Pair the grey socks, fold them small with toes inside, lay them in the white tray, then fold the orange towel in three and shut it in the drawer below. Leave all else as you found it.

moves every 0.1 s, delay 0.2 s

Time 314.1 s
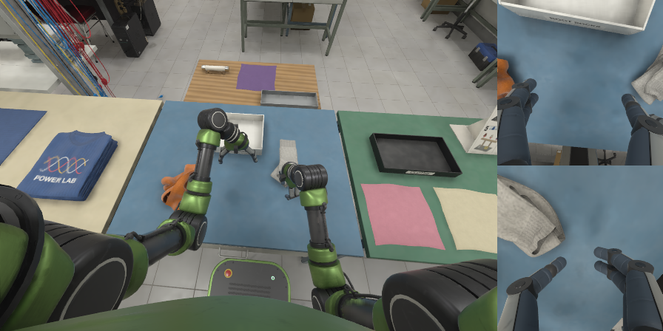C559 R539677334500600501536501407041t500471645i512528646m488528647e556653238 L489667361500600500600500496126t500572645i512429647m488429646e454646285

R514490557500505500500 L499499500500502500500
R515493563500506499500 L500499499500503500500
R516494565501506499500
R516494565501506499500 L500499498500502500500
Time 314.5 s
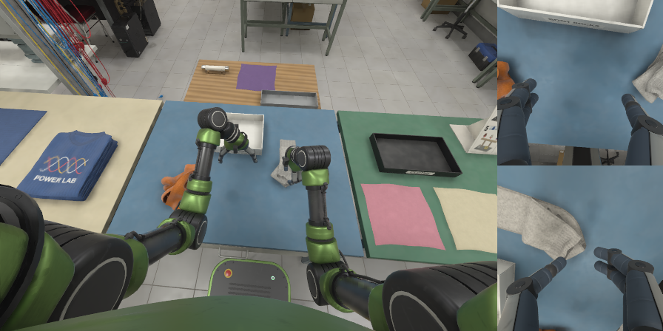C559 R543672352500600500531500405041t500471645i512528646m488528647e554651256 L489667361500600500600500493126t500572645i512429647m488429646e454646285

R516498564500505499500 L500499499500502500500
R515502563499505499500 L500499499500503500500
R513510563498504500500
R511516563498504500500 L500499499500502500500
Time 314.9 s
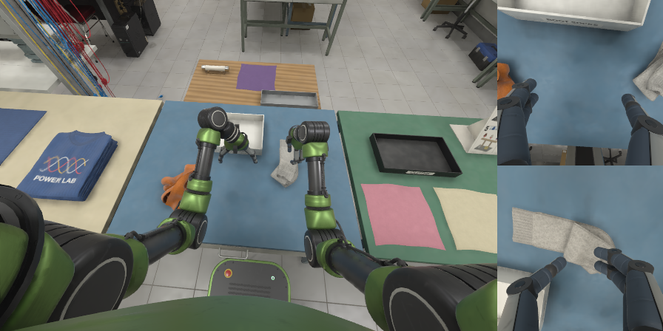C559 R549672375501600499524499403041t500471645i512528646m488528646e555645276 L489667361500600500600500490126t500572645i512429647m488429646e454645285

R509520560498504500500 L500499499500502500500
R508520556499504499500 L500499499500502500500
R506516544 L500499499500502500500
R504512531500501499500
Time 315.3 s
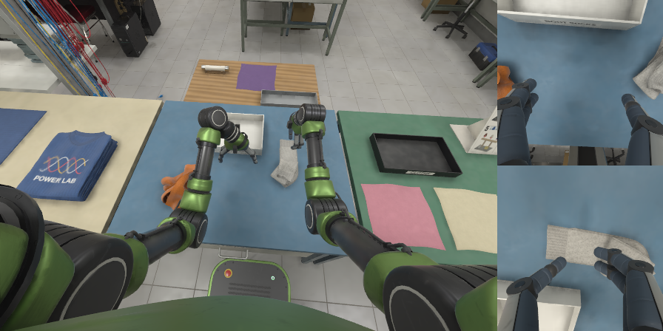C559 R553678396501600495520495402041t500471645i512528646m488528646e556634295 L489666361500600500599500488126t500572645i512429647m488429646e454645285

R502506516
hold
R500500500
hold
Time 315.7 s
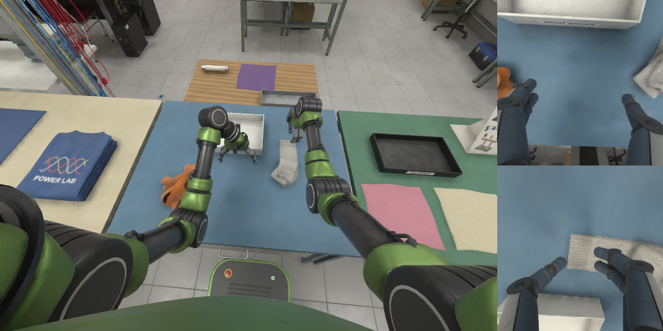C559 R554681404502600495519495402041t500471645i512528646m488528646e556627303 L489666360500600500599500487126t500572645i512429647m488429646e454645285

hold
R499503499 L499500499
R499506499
R498513499
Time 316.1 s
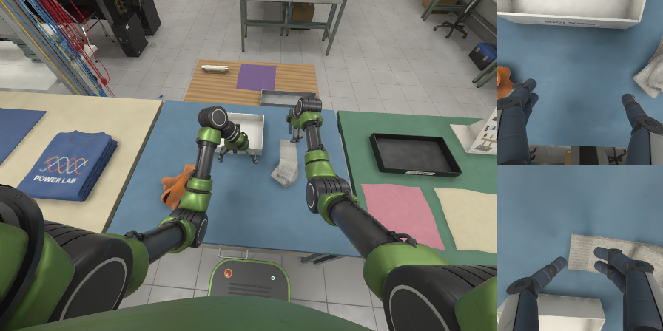C559 R554681404502600495519495402041t500471645i512528646m488528646e556627303 L489666361500600500599500487126t500572645i512429647m488429646e454645286

R498517499500499501500
R498521499
R498521499
R498518499501500500500
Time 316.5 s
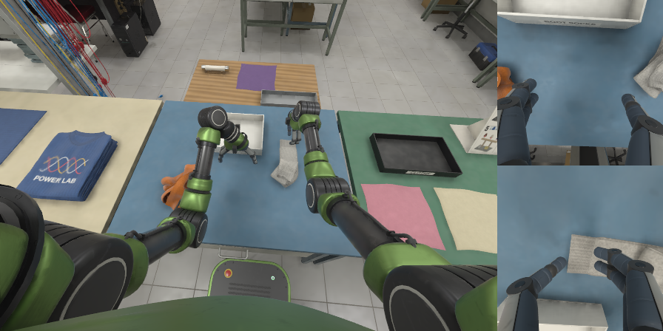C559 R554687404501600495519495402041t500471645i512528646m488528646e556627303 L489666360500600500599500487126t500572645i512429647m488429646e454645285

R498512499
R499506499
hold
hold
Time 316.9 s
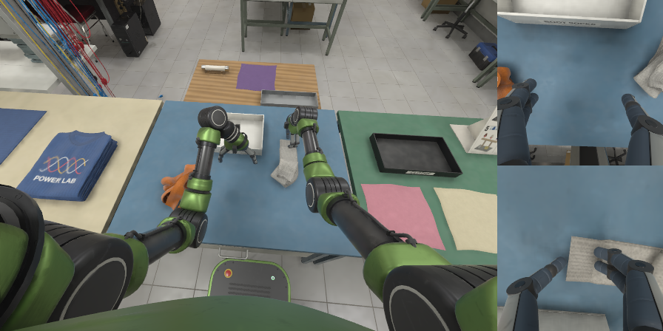C559 R553692404501600496519496402041t500471645i512528646m488528646e556627303 L489666360500600500599500487126t500572645i512429647m488429646e454645285

hold
hold
hold
R501499498
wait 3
Rt500504500i500496500m500496500
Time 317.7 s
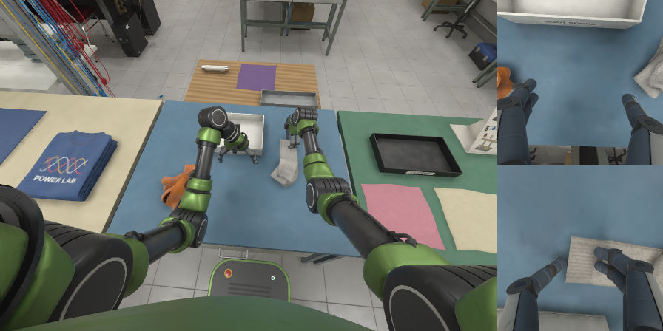C559 R553693404501600496519496402041t500471645i512528646m488528646e556627303 L489666360500600500599500487126t500572645i512429647m488429646e454645285

R500499498t500505500m500495500
R500499497t500505500i500496500m500495500
R500500495t500505500i500496500m500495500
R501501495t500505500i500496500m500495500
R501502495t500505500i500496500m500495500
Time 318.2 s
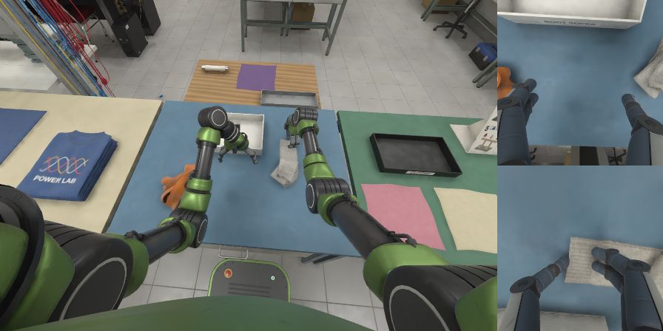C559 R553693404501600496519496402030t500476645i512524646m488523646e556628302 L489666360500600500599500487126t500572645i512429647m488429646e454645285

R501503495t500505500i500496500m500495500
R501503495t500505500i500496500m500495500
R501503494t500505500i500496500m500495500
R501502494t500504500i500496500m500495500
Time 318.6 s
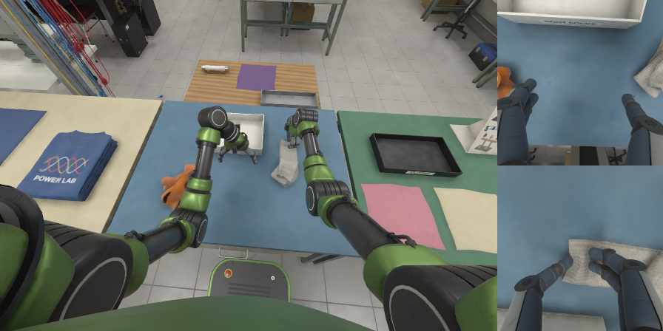C559 R554693403501600496519496402020t500482645i512520646m488518646e556629301 L489666361500600500599500487126t500572645i512429647m488429646e454645286

R501503494t500504500i500496500m500495500
R501503494t500504500i500496500m500496500
R501503494t500504500i500496500m500496500
R501503494t500504500i500496500m500496500
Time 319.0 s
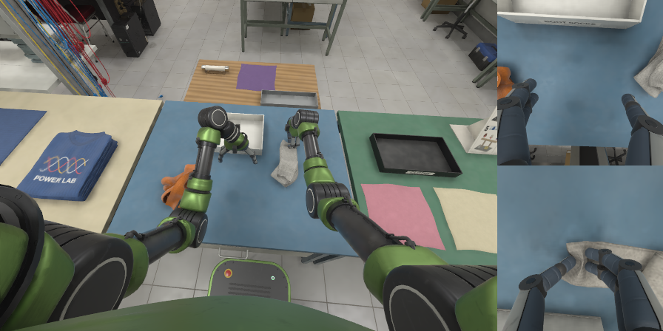C559 R554693402501600496519496402010t500486645i512515646m488513646e556630300 L489666361500600500599500487126t500572645i512429647m488429646e454645286

R501503495t500504501i500497501m500496501
Rt500504501i500497501m500496501
R500503496t500505500i500496500m500496500
Rt500506500i500495500m500495500
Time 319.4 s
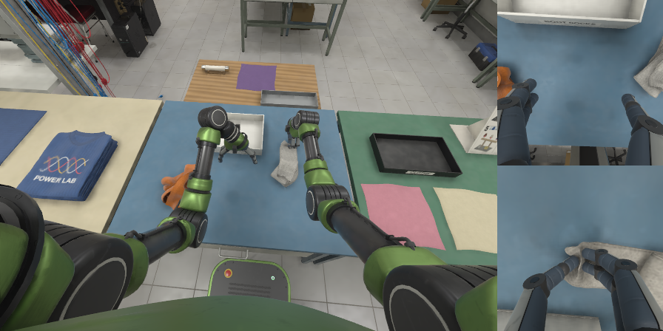C559 R554693401501600496519496402002t500490646i512510647m488508647e556631299 L489666361500600500599500487126t500572645i512429647m488429646e454645286

Rt500506499i500495500m500494500
Rt500507499i500495500m500499500
R500504498t500502499i500494500
Ri500494500
Rt500509496i500494497m500493497
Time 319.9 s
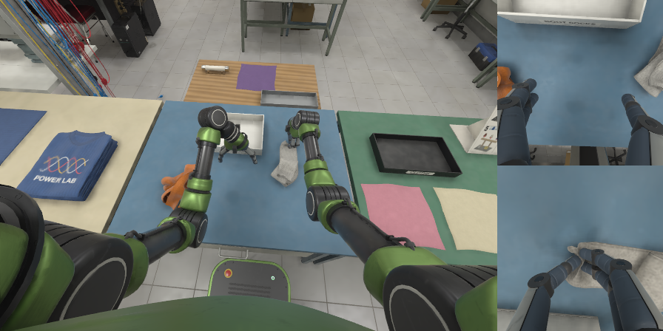C559 R554692401501600496519496402000t500493647i512507647m488507648e556631299 L489666361500600500599500487126t500572645i512429647m488429646e454645286

Rt500521489i500486492m500484493
R500503498t500531481i500479487m500476488
R499495496t500532478i500476486m500474486
R499486493500499501500
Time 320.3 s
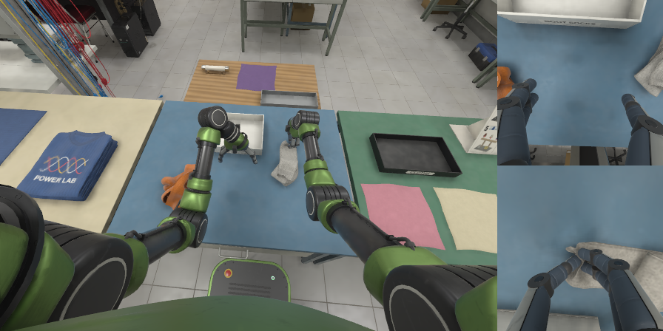C559 R554693401501600496519496402000t500494646i512505647m488507647e556631299 L489666361500600500599500487126t500572645i512429647m488429646e454645286

R497471488
R496458483501498500500
R494452475501498500500
R493454467501498500500
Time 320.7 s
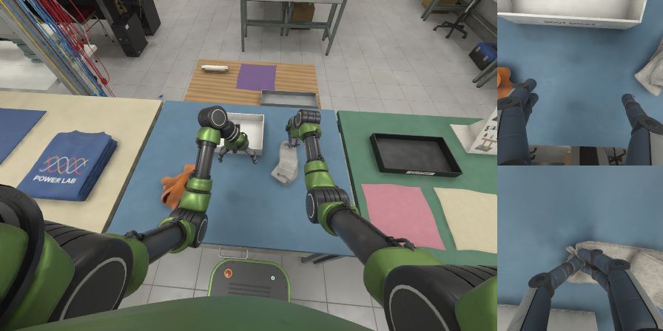C559 R554687398500600496520496402000t500495645i512505646m488505647e556634295 L489666360500600500599500487126t500572645i512429647m488429646e454645285

R491461459501498501500
R490468453501497500500
R488479448501496500500
R488490445501496500500
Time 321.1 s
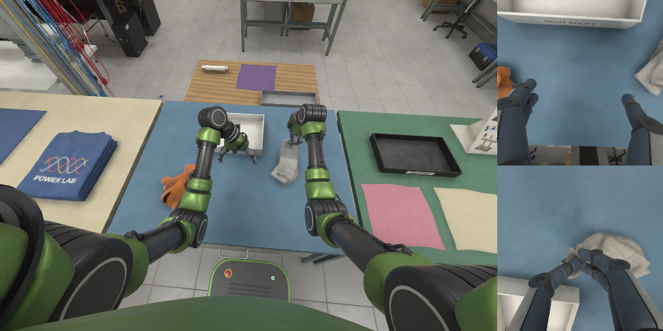C559 R551672387500600498523498403000t500495645i512505646m488505647e555640285 L489666360500600500599500487126t500572645i512429647m488429646e454645286

R487503445501496500500
R488513448
R490522455500498501500
R492527464
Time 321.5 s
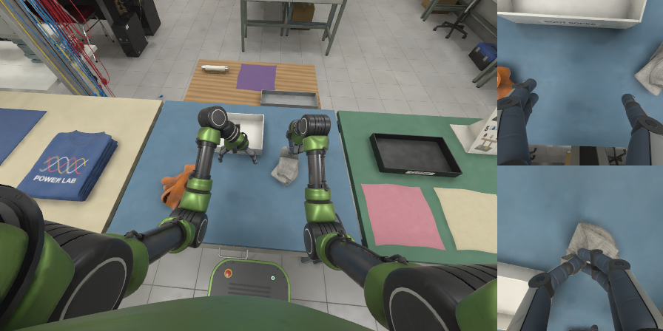C559 R546669368500600501527501404000t500495645i512505646m488505647e554648269 L489666361500600500599500487126t500572645i512429647m488429646e454645286

R494531474499499501500
R496531481
R498525487
R498517492
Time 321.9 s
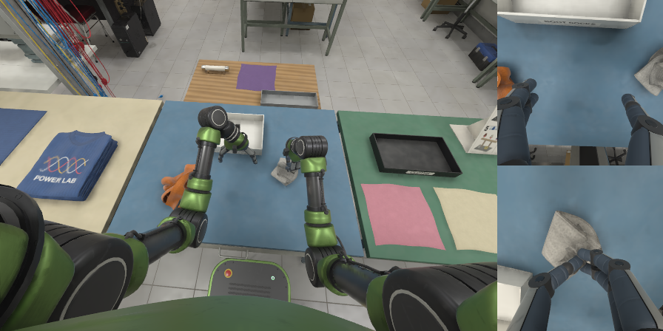C559 R544678357499600500529501404000t500495645i512505646m488505647e554651257 L489666361500600500599500487126t500572645i512429647m488429646e454645286

R499509495
hold
hold
R500500499
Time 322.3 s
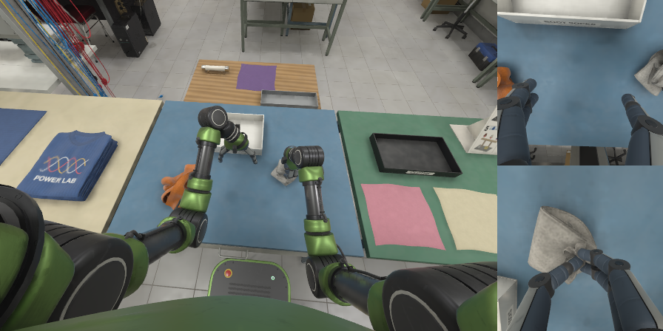C559 R543684354499600500529500404000t500495645i512505646m488505647e554652254 L489666361500600500599500487126t500572645i512429647m488429646e454645286

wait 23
Rt500527482i500479488m500478488
Rt500511492i500494495m500493495
R500499498t500489499i500512499m500511499
Rt500480500i500518500m500517500
Rt500477501i500521501m500521501
Rt500485501i500514501m500514501
